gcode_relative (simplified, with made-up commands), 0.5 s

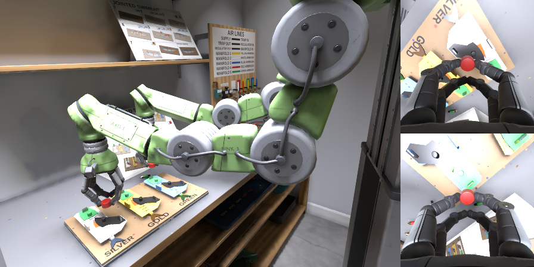R 622 -42 89, 0 0 -100, 84 54 0, 20, tips 18 -18 146, 18 18 146, -18 6 142, -18 -6 142. L 588 213 89, 0 -1 -100, 84 54 -1, 20, tips 18 18 146, 18 -18 146, -18 -6 142, -18 6 142. Base. Camera 86 593 439, 43 -86 -29, -90 -43 -6

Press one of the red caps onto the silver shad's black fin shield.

T1 G91 G1 X0.3 Y-1.5 Z-0.3 A0.0 B0.0 C0.0 S5.0
T2 G91 G1 X0.5 Y-1.6 Z0.0 A0.2 B0.0 C0.0 S5.3
M100 (base) 0.4 -0.4 0.0
